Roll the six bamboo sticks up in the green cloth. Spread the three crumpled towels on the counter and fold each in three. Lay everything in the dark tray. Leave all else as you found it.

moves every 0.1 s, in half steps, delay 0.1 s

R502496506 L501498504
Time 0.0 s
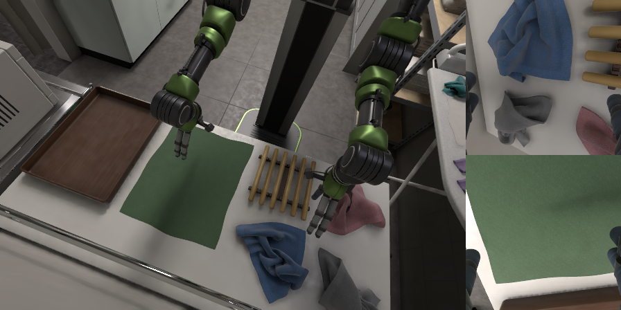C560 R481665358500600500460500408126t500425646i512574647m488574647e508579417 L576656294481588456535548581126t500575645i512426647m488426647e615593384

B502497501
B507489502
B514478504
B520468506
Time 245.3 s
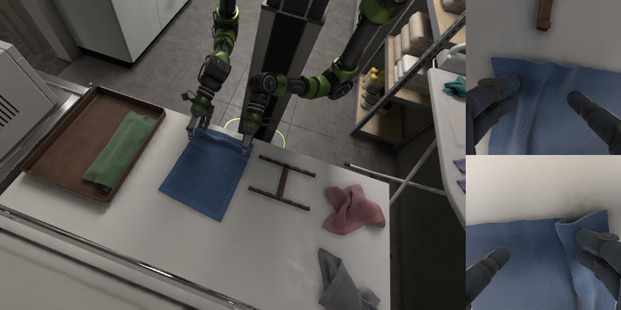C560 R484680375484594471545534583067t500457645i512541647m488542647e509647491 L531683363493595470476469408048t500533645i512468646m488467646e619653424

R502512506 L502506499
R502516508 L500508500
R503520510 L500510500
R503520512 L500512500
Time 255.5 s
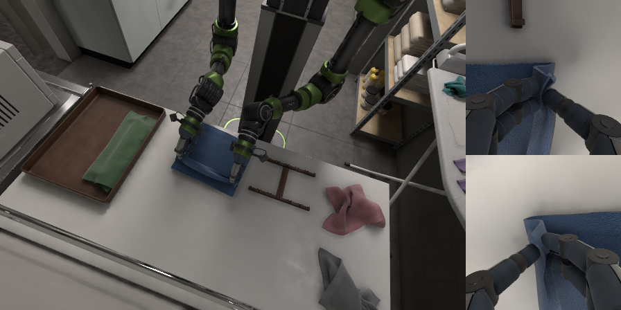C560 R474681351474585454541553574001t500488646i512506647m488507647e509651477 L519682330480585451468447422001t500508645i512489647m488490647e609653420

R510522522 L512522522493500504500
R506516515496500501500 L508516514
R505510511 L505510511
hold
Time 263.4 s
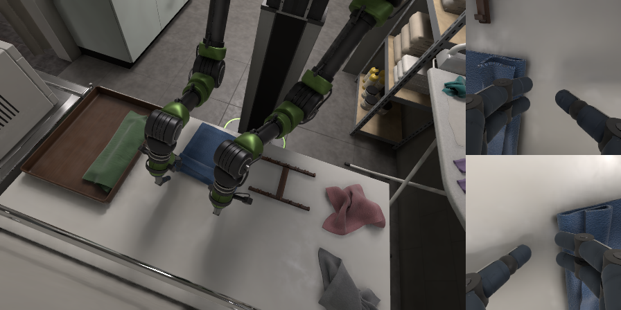C560 R465681332509598516547481586024t500479645i512520647m488520647e494644419 L511680310507598517463519409024t500521645i512481646m488479647e572634379

hold
R501502502t500496500i500504500m500504500 L500502500t500504500i500495500m500496499
R501504502498500501500t500494500i500506500m500506500 L500506500498500501500t500506500i500493500m500495499
R499508502494500502500 L498514499495500503500m500495500
R499512504493500504500 L498522501493500504500
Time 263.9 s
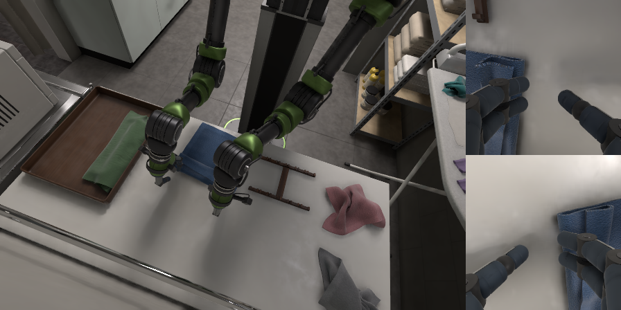C560 R465683332509599515547483586034t500474645i512525647m488525647e494645419 L510681309506599515463517409034t500526645i512475646m488475646e572634380

R500520508493500504500 L501530504
R503524512 L503532505494500502500m500499500
R506522513 L506528507
R508516514 L506520509
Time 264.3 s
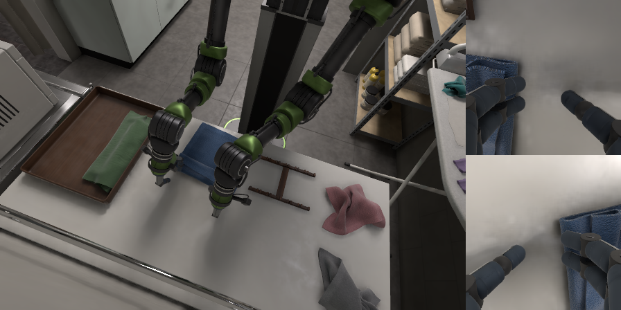C560 R465686334507599513548486587035t500473645i512526647m488526647e495646423 L510686310506599513463514408036t500527645i512474646m488474647e573636382

R508508514 L508510514
R508504516 L509504518
R508502516 L510500524
R509502518 L511500526
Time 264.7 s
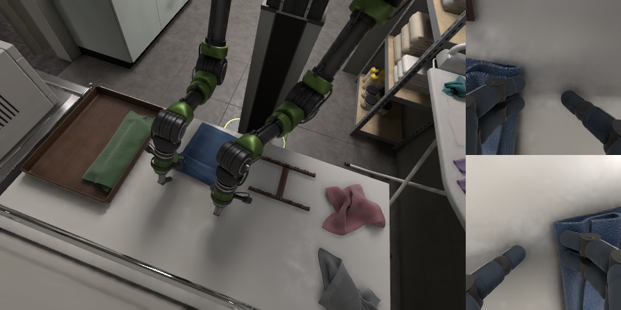C560 R466688336507599512548486587035t500473645i512526647m488526647e496647426 L512688313506599512463514408036t500527645i512474646m488474647e575638384

R509502518 L513500527
R509500518 L513500526
R511500518 L513502527
R511500518 L511500526
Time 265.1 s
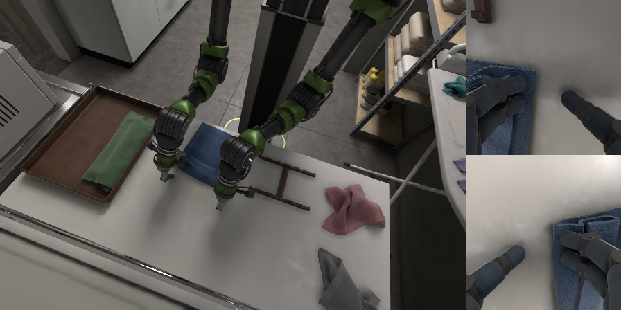C560 R468688339507599512548486587035t500473645i512526647m488526647e497648429 L513688317505599512463513408036t500527645i512474646m488474647e578641388

R509502518 L510502524
R507504517 L509504520
R506504513 L506504515
R504504509 L504504509
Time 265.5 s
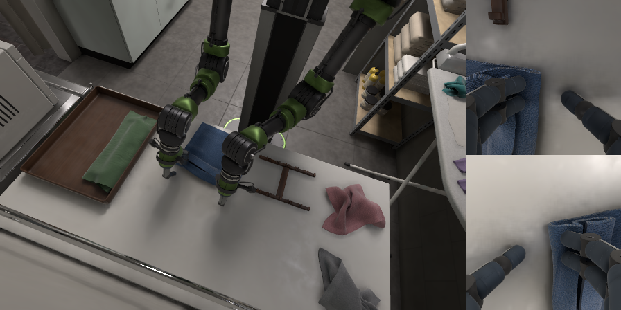C560 R469689342507599512548486587035t500473645i512526647m488526647e498649431 L515689321505599512463513408036t500527645i512474646m488474647e580643390

L503502505
R501502504
hold
Ri500501500m500501500 Li500500501
L501500502
hold
R500500500 L500500500
R499500496i500502500 L499500498t500501500i500499500
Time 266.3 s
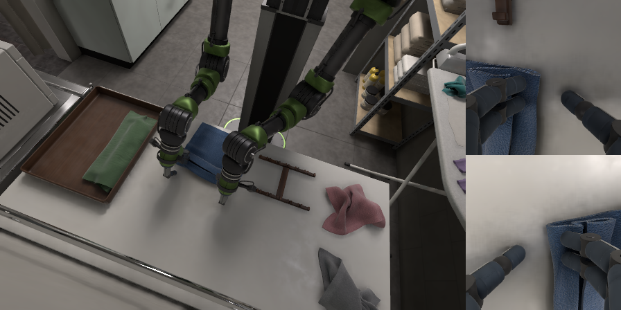C560 R469689342507599513548486587035t500473645i512525647m488526647e498649432 L515689321506599512463514408035t500527645i512474647m488474647e580643391

R498500492m500501500 L498500492
R494500487 L495500489
R492500484 L493500483
R491500480i500499500 L493500481
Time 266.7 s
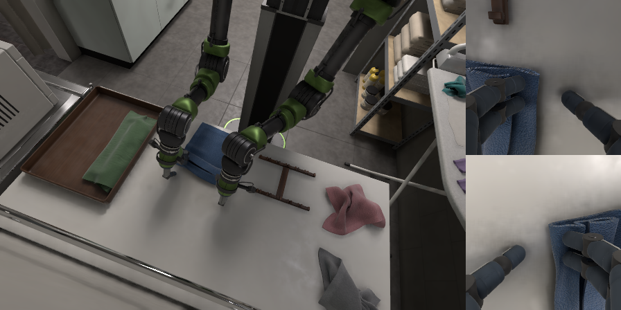C560 R468689340507599513548485587037t500473645i512528647m488527647e497649430 L514689319506599513463514408036t500527645i512473647m488474647e578642389

R491500480 L493500481
R493500483i500498500m500499500 L494500485i500501500
R495500489 L497500488
R498498492i500498500m500498500 L498500494
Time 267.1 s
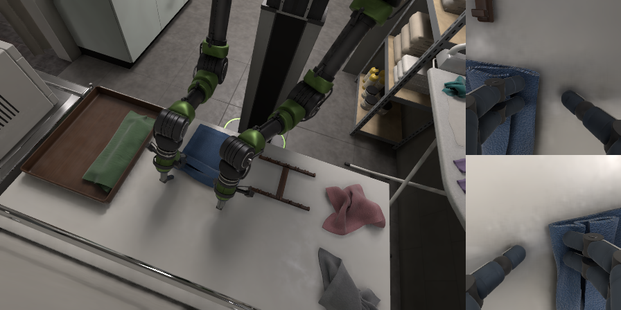C560 R466689337507599513548485587037t500473645i512527647m488527647e496648426 L513689316506599513463514408036t500527645i512473647m488474647e577640387

Ri500498500 L499500496
hold
Ri500498500m500498500 Lt500501501
Li500501499m500501500
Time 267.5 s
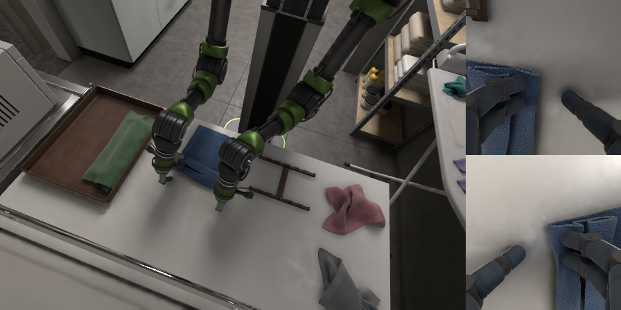C560 R466689336507599513548486587035t500473645i512526647m488526647e496647426 L513689316506599512463514408036t500527646i512474646m488474647e576640386

hold
Rt500496500i500503500m500503500 Lt500505500i500497499m500496500
R501494502t500493500i500508500m500508500 L502494501t500510500i500492500m500492500
R501484502t500493500i500509500m500509500 L502484501t500511500i500491500m500491500
R501464502i500509500m500508500 L502466501m500493500
R503450505498500501500i500504500m500503500 L502450506t500501500i500498501m500498500
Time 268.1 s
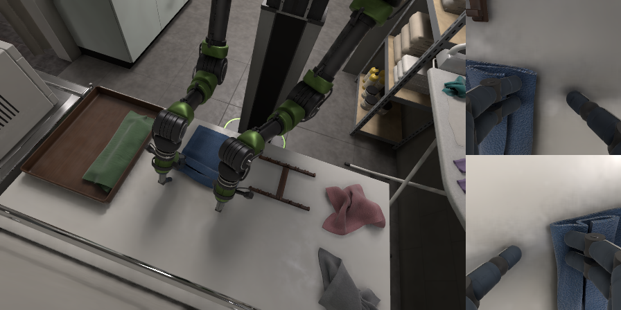C560 R466687336507599513548485587049t500467645i512533647m488533647e496647426 L513687315506599512463514408053t500537646i512466646m488466647e576640386

R512444522493500504500i500501500m500501500 L510444522495500503500t500498500m500501500
R521450542489500507500i500498500m500499500 L519450542489502505500t500497500
R531464564486500508500 L529464563485502506500i500501500
R536474575486500508500 L534474574485502506500
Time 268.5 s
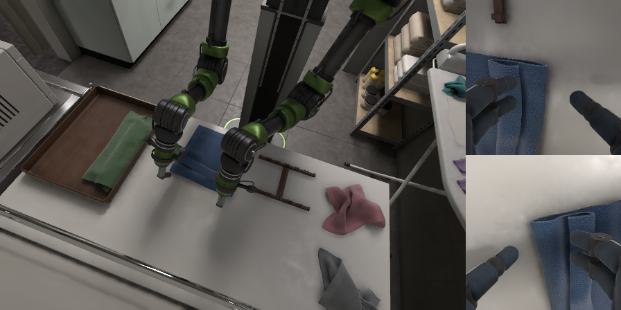C560 R468679340505600508548491587051t500466645i512534647m488534647e499650432 L514679319503600508462509408051t500535646i512466647m488466647e580644392

R538488581489500507500m500499500 L535486580489502505500
R537496579493500504500 L535496578
R537508577 L534508576498500501500
R536514573 L533516572
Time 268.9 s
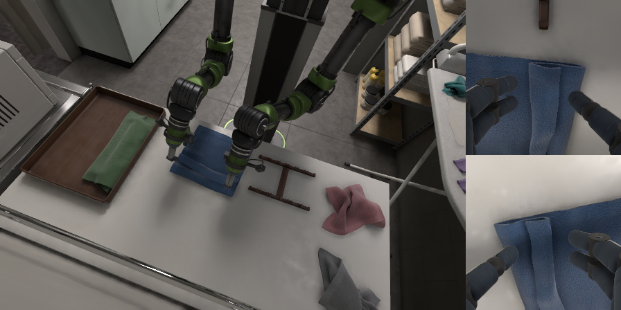C560 R475677356501600501548499588050t500466645i512533647m488533647e504653449 L521677335501600502461502408050t500534646i512467647m488467647e590649403

R534524567 L530524568
R530530560 L528530559500500500500
R522538544 L519538542
R512540528 L513542526
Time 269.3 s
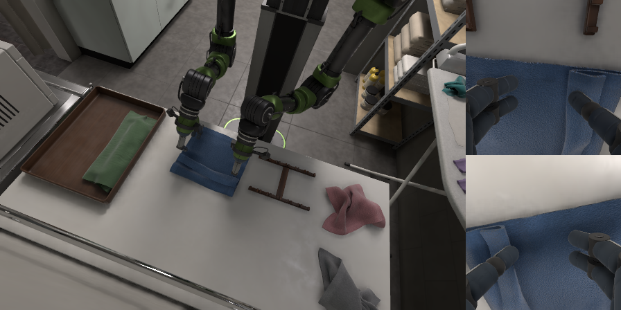C560 R480682367501600501548499588050t500466645i512533647m488533647e507653461 L526682345501600501461501408050t500534646i512467647m488467647e598652411

R506540513 L506540513
R503536505 L502534506
R502526501 L501524502
R502516501 L501516502
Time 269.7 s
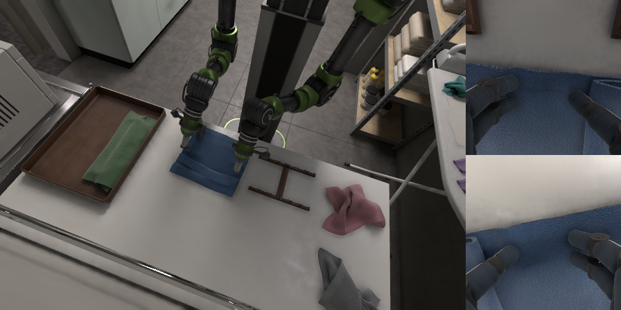C560 R481688368501600501548498588050t500466645i512533647m488533647e508653465 L526688346501600502461502408050t500534646i512467647m488467647e600652413

R501506502
R501502502
hold
hold
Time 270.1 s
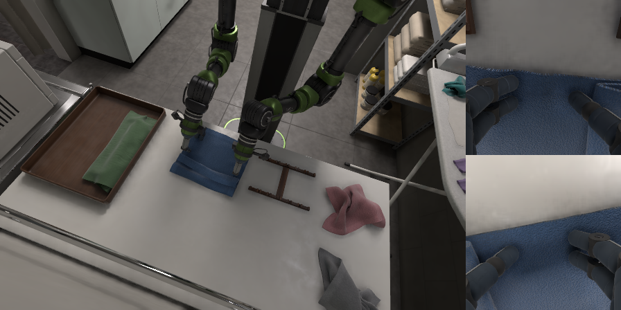C560 R481690368501600501548498588050t500466645i512533647m488533647e508653465 L526690347501600501461502408050t500534646i512467647m488467647e600652413

R501496502 L502498501
R500490500 L501492502
R497488495 L499488498
R493488487 L497488495
R490494484 L496494493
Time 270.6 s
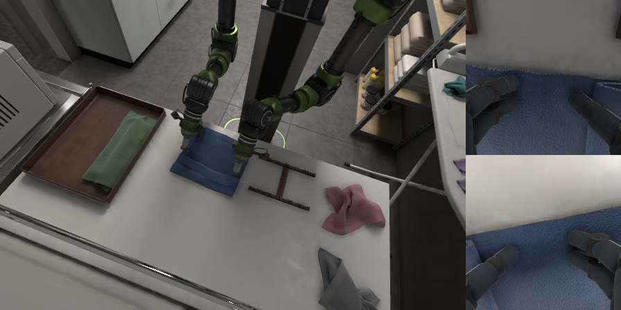C560 R481688367501600501548498588050t500466645i512533647m488533647e507653464 L526688346501600502461502408050t500534646i512467647m488467647e599652412

R490502484 L496502493
R493508489 L497508495
R497512495 L499510498
L500508500
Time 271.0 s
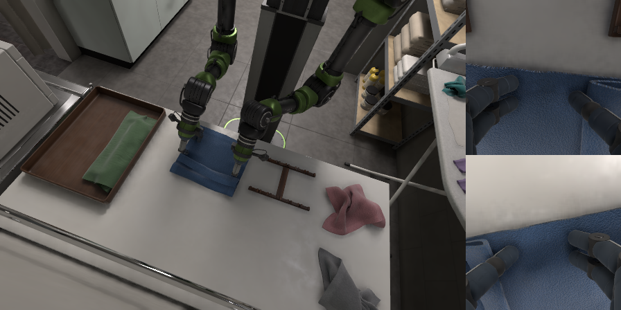C560 R479689365501600501548498588050t500466645i512533647m488533647e507653461 L525689345501600502461502408050t500534646i512467647m488467647e599652412

hold
hold
hold
Rt500505500i500495500m500495500 Lt500495500i500505500m500505500
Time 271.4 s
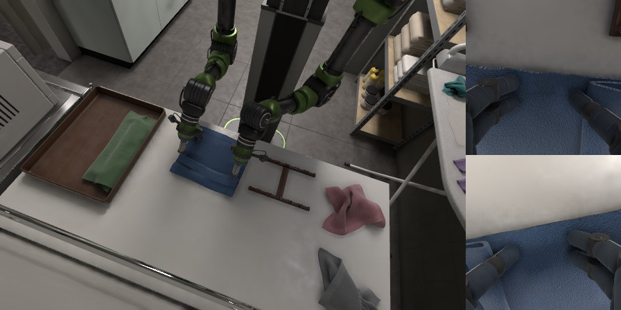C560 R479690365501600501548498588050t500466645i512533647m488533647e507653461 L525690345501600501461502408050t500534646i512467647m488467647e598652412

hold
Rm500495500 Lt500495500
Rt500505500i500495500m500495500 Lt500495500i500505500m500505500
Rt500505500i500495500m500495500 Lt500495500i500505500m500505500
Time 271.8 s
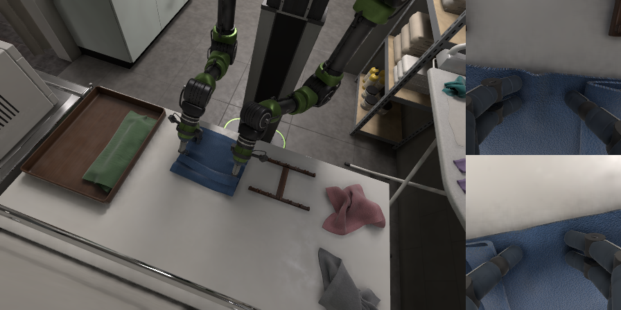C560 R479690365501600501548498588039t500471645i512528647m488528647e507653461 L525690345501600501461502408039t500529646i512472647m488472647e598652412

Rt500505500i500495500m500495500 Lt500494500i500505500m500505500
Rt500505500i500495500m500495500 Lt500495500i500505500m500505500
Rt500505500i500495500m500495500 Lt500495500i500505500m500505500
Rt500505500i500495500m500495500 Lt500494500i500505500m500505500
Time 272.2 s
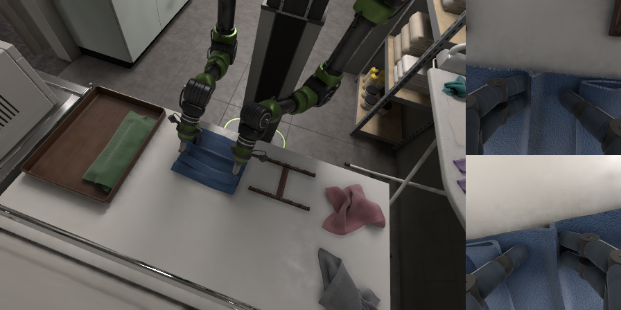C560 R479690365501600501548498588028t500477645i512522647m488522647e507653461 L525690345501600501461502408028t500523646i512477647m488478647e598652412

Rt500505500i500495500m500495500 Li500505500m500505500
Rt500505500i500495500m500495500 Lt500494500i500505500m500505500
Rt500505500i500495500m500495500 Lt500494500i500505500m500505500
Rt500505500i500495500m500495500 Lt500494500i500505500m500505500
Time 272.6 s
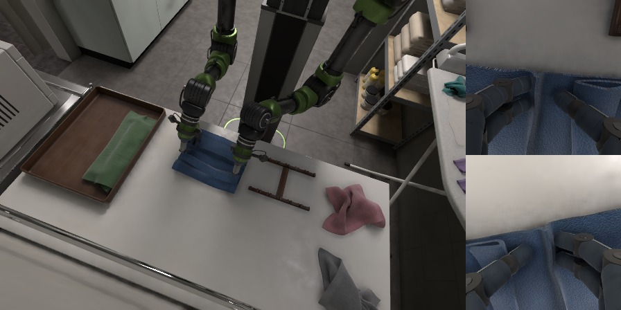C560 R479690365501600501548498588019t500481645i512518647m488518647e507653461 L525690345501600501461502408018t500517646i512482647m488482647e598652412

Rt500505500i500495500m500495500 Lt500494500i500505500m500505500
Rt500505500i500495500m500495500 Lt500494500i500505500m500505500
Rt500505500i500494500m500494500 Lt500494500i500505500m500506500
Rt500505500i500494500m500494500 Lt500494500i500505500m500507500
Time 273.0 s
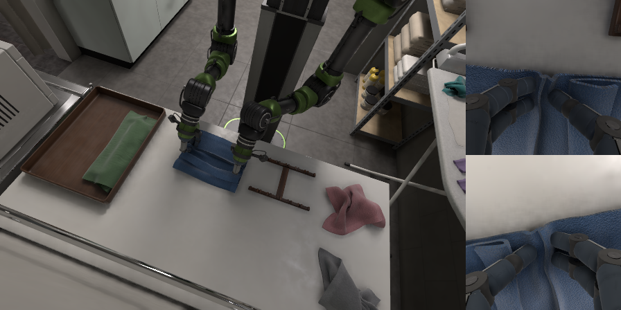C560 R479689365501600501548498588011t500486646i512514647m488513647e507653461 L525689345501600501461502408010t500512646i512486647m488485648e598652412

Rt500506500i500494500m500494500 Lt500493499i500506500m500507499
Ri500493499m500493499 Lt500498499i500507500m500509499
Rt500501500i500492499m500492499 Li500508499m500504498
Rt500500499i500491498m500491498 Lt500496498i500504498m500505498
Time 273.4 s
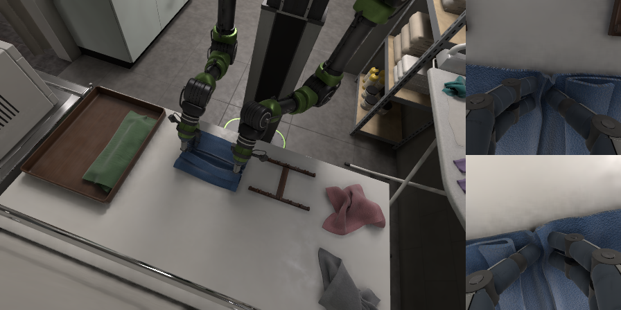C560 R479689365501600501548498588006t500488647i512511648m488510648e507653461 L525689345501600501461502408007t500512647i512488648m488487648e598652412

R501504502i500491498m500496498 Lt500489496i500508496m500509496
Ri500491498 Lt500484493i500511494m500513494
Ri500492498 L502504501t500481491i500514493m500516493
Rt500507497i500493497m500492497 Li500515494
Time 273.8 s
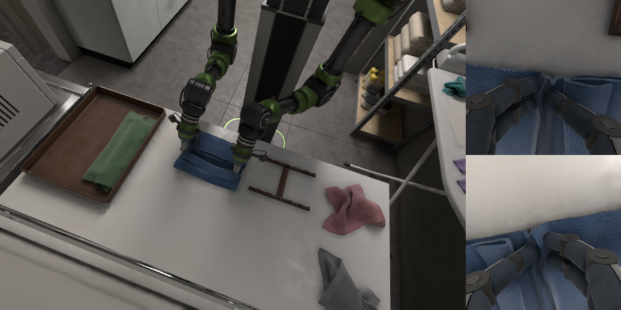C560 R479689365501600501548498588004t500486646i512507648m488509647e507653461 L525689345501600501461502408002t500507645i512488647m488488647e598652412

Rt500512495i500490495m500488496 Lt500485493
Rt500517493i500486493m500484494
Rt500516493
R501502502
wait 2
R501498502 L502500501
R501494502 L502494501
R501486502 L502486501498500501500
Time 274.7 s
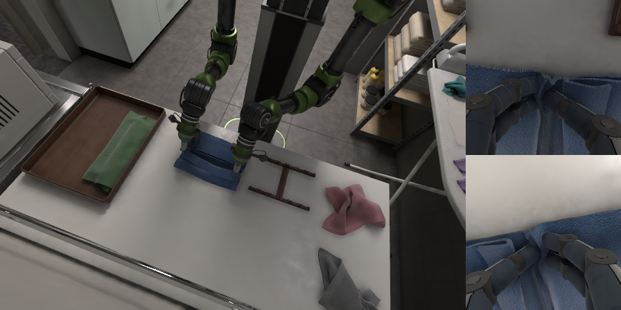C560 R479689365501600501548498588002t500488645i512506647m488507647e507653461 L525689345501600502461502408002t500507645i512488647m488488647e598652412

R500476500499500502500 L502478501
R500464500 L502466501
R500456500 L502456501498500501500
R498448499498500501500 L500448500
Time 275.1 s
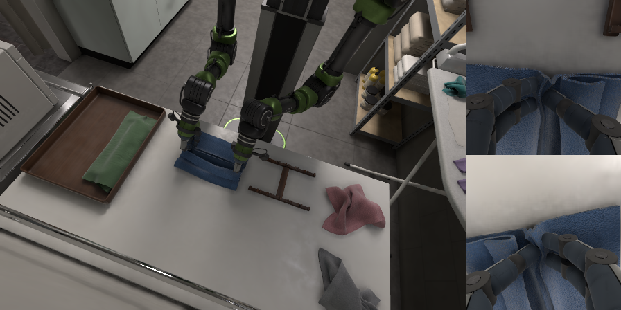C560 R479685364500600501548499588002t500488645i512506647m488507647e507653460 L525685345500600501461501408002t500508645i512488648m488488647e598652411

R497440497 L499440498
R497432495 L499432496
R497428490 L498426494500498500500
R496424486 L500424492500496500500
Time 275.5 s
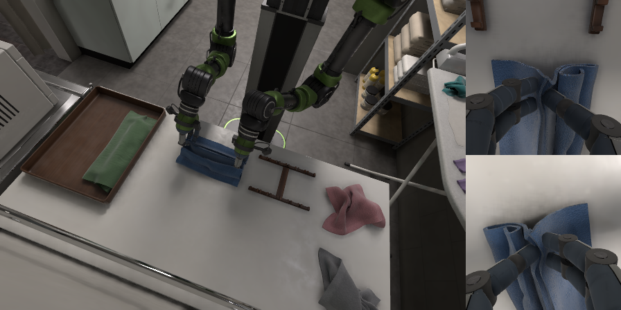C560 R478673363500600500548500588002t500488645i512506647m488507647e505653455 L525673344500600500461500408002t500508645i512488648m488488647e594651409

R496424486 L500424492
R496422486 L500422494500496500500
R497422488 L499422496500496500500
R497422490 L499422498500496500500
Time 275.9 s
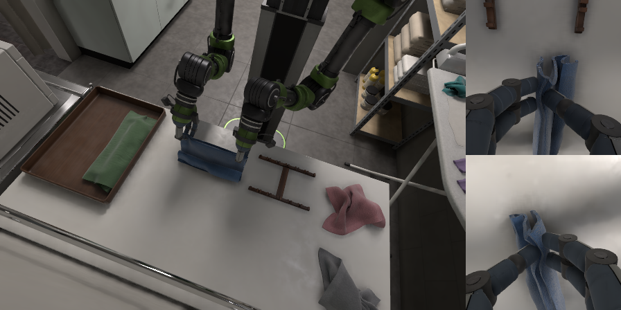C560 R477659360500600500548500588002t500488645i512506647m488507647e503652445 L524659343500600500464500407002t500508645i512488648m488488647e589649404

R498422494 L499422498500496500500
R498422494 L502422499
R499422496 L502422499500496500500
R499426496 L502428499
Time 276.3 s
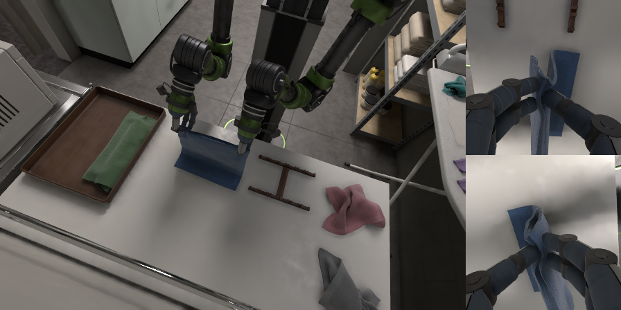C560 R477647359500600500548500588002t500488645i512506647m488507647e500650434 L524647342500600500465500406002t500508645i512488648m488488647e582646399

R499432496 L500434500
R499444498 L501444502499498498500
R500454500 L502454501
R501468502 L502466501500498500500
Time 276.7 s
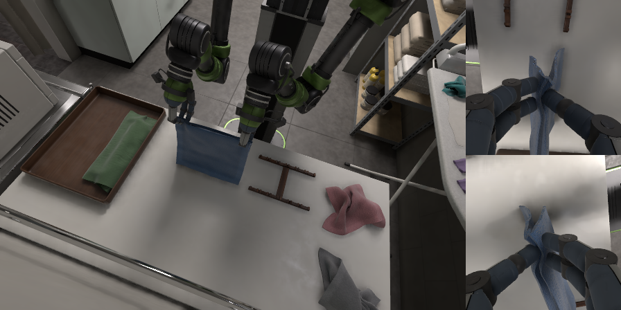C560 R476636358500600500548500588002t500488645i512506647m488507647e498647425 L524636342500600500467500406002t500508645i512488648m488488647e576643395

R501476502 L502476501
hold
hold
hold
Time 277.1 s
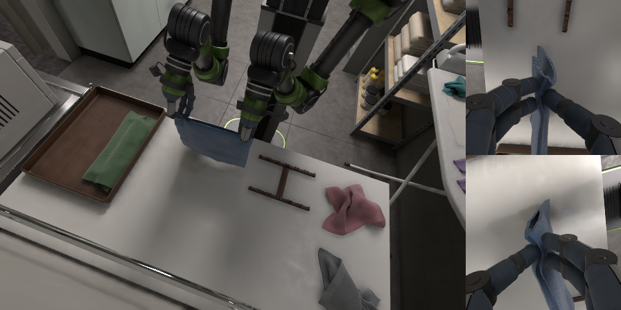C560 R476632358500600500548500588002t500488645i512506647m488507648e497646423 L524632342500600500467500406002t500508645i512488648m488488647e575642393

hold
hold
hold
hold
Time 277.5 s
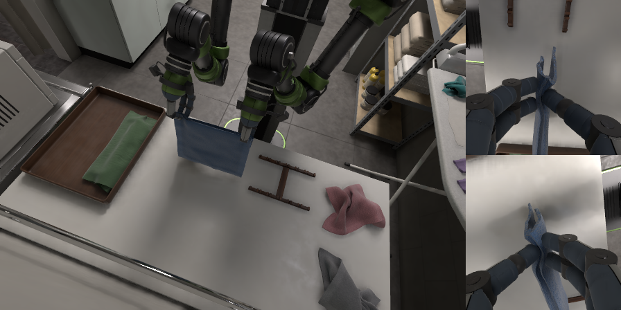C560 R476632358500600500548500588002t500488645i512506647m488507648e497646423 L524633342500600500467500406002t500508645i512488648m488488647e575642393

hold
R502498501
hold
hold
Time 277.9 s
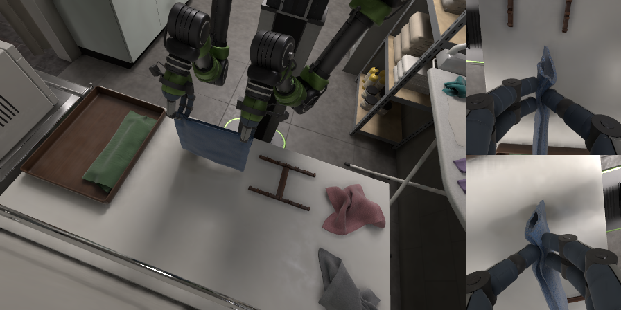C560 R476632358500600500548500588002t500488645i512506647m488507648e497646423 L524633342500600500467500406002t500508645i512488648m488488647e575642393

hold
hold
hold
hold
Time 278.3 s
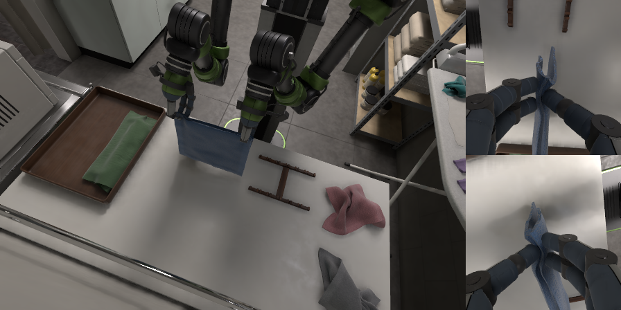C560 R476632358500600500548500588002t500488645i512506647m488507648e497646423 L524633342500600500467500406002t500508645i512488648m488488647e575642393

hold
hold
hold
hold
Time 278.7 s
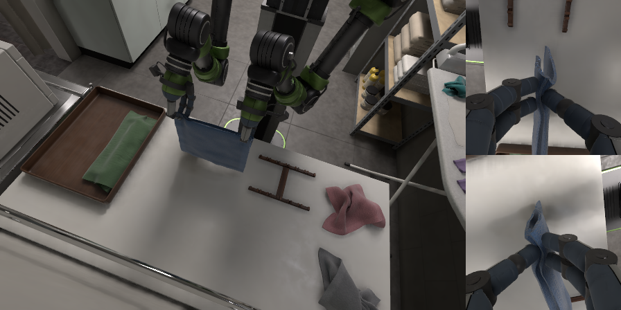C560 R476632358500600500548500588002t500488645i512506647m488507648e497646423 L524633342500600500467500406002t500508645i512488648m488488647e575642393

hold
hold
hold
hold
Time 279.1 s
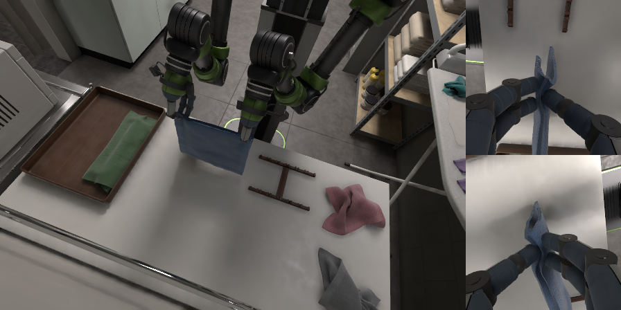C560 R476632358500600500548500588002t500488645i512506647m488507648e497646423 L524633342500600500467500406002t500508645i512488648m488488647e575642393

hold
hold
hold
hold
